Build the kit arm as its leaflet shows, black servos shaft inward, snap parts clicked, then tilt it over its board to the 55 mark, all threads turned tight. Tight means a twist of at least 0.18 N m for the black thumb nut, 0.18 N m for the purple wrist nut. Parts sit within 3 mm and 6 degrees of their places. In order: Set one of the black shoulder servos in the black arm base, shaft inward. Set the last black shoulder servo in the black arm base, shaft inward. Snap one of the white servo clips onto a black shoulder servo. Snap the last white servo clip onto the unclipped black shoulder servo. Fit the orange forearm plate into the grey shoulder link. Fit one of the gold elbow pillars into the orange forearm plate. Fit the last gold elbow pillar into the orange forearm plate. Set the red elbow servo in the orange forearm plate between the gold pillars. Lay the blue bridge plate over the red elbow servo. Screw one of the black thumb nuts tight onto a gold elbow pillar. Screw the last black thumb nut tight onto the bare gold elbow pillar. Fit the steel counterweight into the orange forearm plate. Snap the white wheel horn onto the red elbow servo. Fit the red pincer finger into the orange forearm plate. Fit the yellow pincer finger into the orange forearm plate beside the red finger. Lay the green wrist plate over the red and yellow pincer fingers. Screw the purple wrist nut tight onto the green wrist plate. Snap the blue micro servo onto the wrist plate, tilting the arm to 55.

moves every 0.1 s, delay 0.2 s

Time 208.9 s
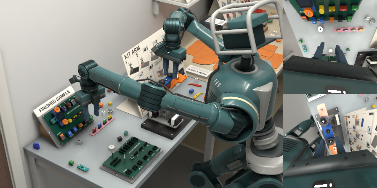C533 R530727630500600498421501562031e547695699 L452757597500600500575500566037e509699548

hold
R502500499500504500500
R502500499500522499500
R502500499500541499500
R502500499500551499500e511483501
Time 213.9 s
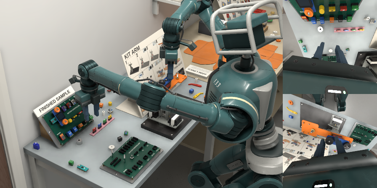C533 R530727629500600499517499401032e561677698 L452757597500600500575500566037e509699548

R500500499500445500500e487516504
R501500499500445500500
R501500499500444500500
R500501500500444500500
R500500500500445500500e489515501
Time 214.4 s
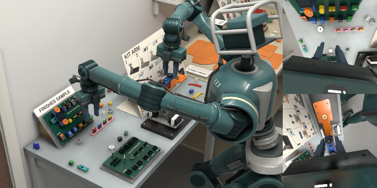C533 R530727629500600499589499454032e555684699 L452757597500600500575500566037e509699548

R500500500500444500500e493510500
R500500500500445500500e497505500
R500500500500445500500e500500500
R500500500500445501500e500501500
R500500500500445500500e500500500
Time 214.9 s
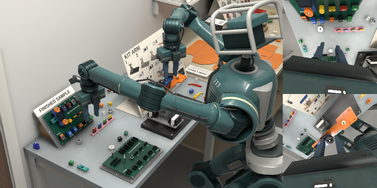C533 R530727630500600499578500563032e550691700 L452757597500600500575500566037e509699548

R500500500500444500500e500500500
R500500500500445500500e500500500
R500500500500457500500
R499500500500478500500
hold
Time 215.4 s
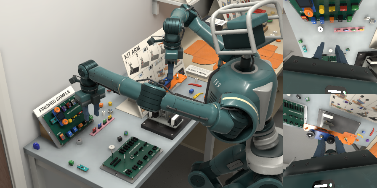C533 R530727630500600498493502600032e549692700 L452757597500600500575500566037e509699548

hold
R501500500500501500482
hold
hold
hold
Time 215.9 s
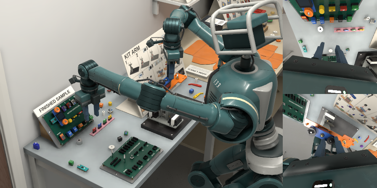C533 R530727630500600499488501599024e549693700 L452757597500600500575500566037e509699548

hold
hold
R500500497500512500500
R500500497500533500500e508488500
R500500497499547500500
R500500497499552500500
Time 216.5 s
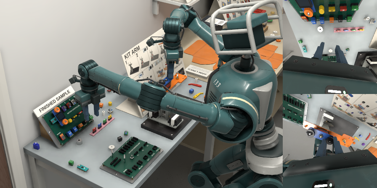C533 R530727630500600499510501599023e550690700 L452757597500600500575500566037e509699548

R500500498499554500500e513482499
R500500498499554500500
R500500498499553500500
R500500498499554500500e515483496
R500500498499553500500
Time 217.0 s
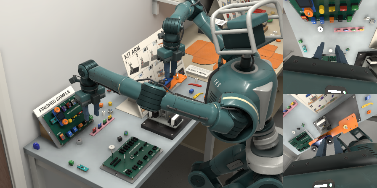C533 R530727630500600499588500547023e557682699 L452757597500600500575500566037e509699548

R500500498500553500500
R500500499500554500500e516482493
R500500499500554500500
R500500499500554500500
R500500499500553500500e517483490
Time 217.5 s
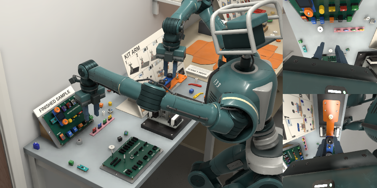C533 R530727630500600499587499451023e565673696 L452757597500600500575500566037e509699548

R500500499500554500500
R500500499500554500500
R500500500500553500500e519484485
R500500500500553500500e514488489
R500500500500542500500
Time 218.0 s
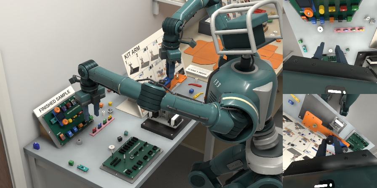C533 R530727630500600499509499400023e574664690 L452757597500600500575500566037e509699548

R500500499500521500500
R501500499500507500500
hold
hold
R500500499500514500500e498503503
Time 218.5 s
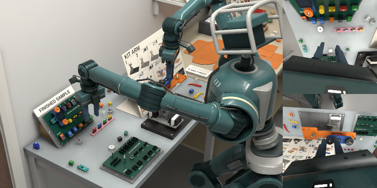C533 R530727630500600499471499404024e577662688 L452757597500600500575500566037e509699548

R500500499500525500500e498502502
R500500499499520500500
hold
hold
R500500499500500500510
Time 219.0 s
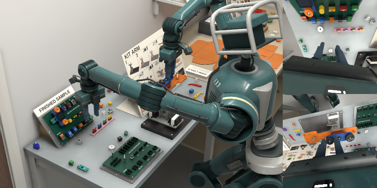C533 R530727630500600499448499414025e576662689 L452757597500600500575500566037e509699548

R500500499500500500507
hold
hold
R500500501
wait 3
R501489501 L495507499501500502500
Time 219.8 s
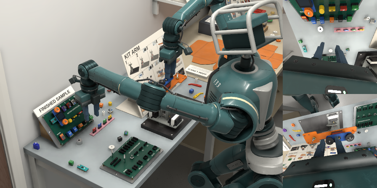C533 R530727629500600499448499415032e576662689 L452757597500600500575500566037e509699548

R503479505500500500493 L490515498503500503500
R510481519500499500500e507506523 L484525496505500504500
R517491535e513511539 L480533496507500506500
R522505546500498499500e515519549 L478536495508500506500
R525515548e518524551 L479533495507500506500
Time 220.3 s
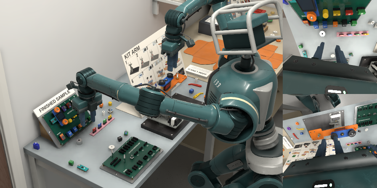C533 R534720638500600499449499414025e580665698 L445768595493600507575500566037e507705545

R526520550501498499500 L482526496506500505500
R525520549501498500500 L489517498504500504500
R526520550501498500500e527539546 L494509498
R525520550 L498505500
R524520548501498499500 L500502501
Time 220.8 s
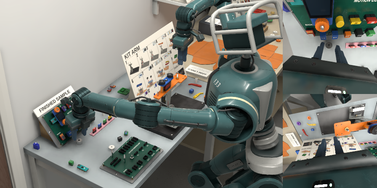C533 R547730665500600499452499412025e593681725 L438780593486598516575500566037e505712542

R523518544
R517514533501498500500
R511510523
R505504512
R502501504
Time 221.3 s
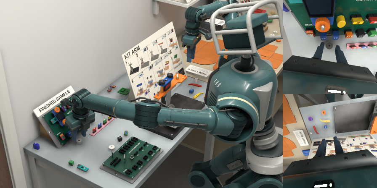C533 R557739686500600500454500411025e608701738 L438780593486598516575500566037e505713542

hold
hold
L500507499
L500513498500499499500
L501514498
L501510499500500500500
